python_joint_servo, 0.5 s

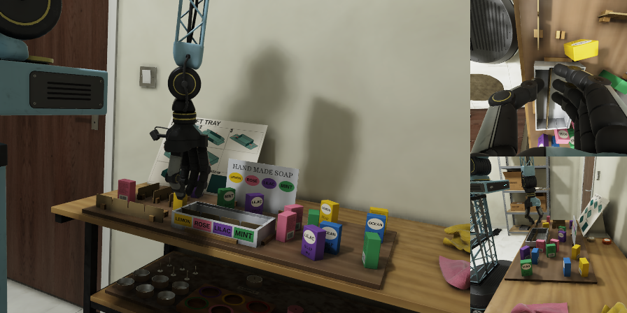R joints 16 41 8 139 39 -7 -56, 488 -56 894, 10 0 -99, 99 13 10, 14, tips 0 -20 175, 30 17 178, 0 17 178, -30 17 178. Torso joints 641. Base. Camera -335 -731 1155, 83 53 -15, 55 -83 8
arm.servo_j([0.274, 0.720, 0.145, 2.425, 0.674, -0.126, -0.973])
arm.gripper.move(0.014)
arm.move_thumb(0.000, -0.020, 0.175)
arm.move_index(0.030, 0.017, 0.178)
arm.move_middle(0.000, 0.017, 0.178)
arm.move_ring(-0.030, 0.017, 0.178)
torso.move(0.641)
base.move(0.000, 0.000, 0.000)

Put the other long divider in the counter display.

arm.servo_j([0.073, 0.789, 0.287, 2.468, 0.833, -0.279, -0.822])
arm.move_ring(-0.030, 0.018, 0.178)
torso.move(0.642)
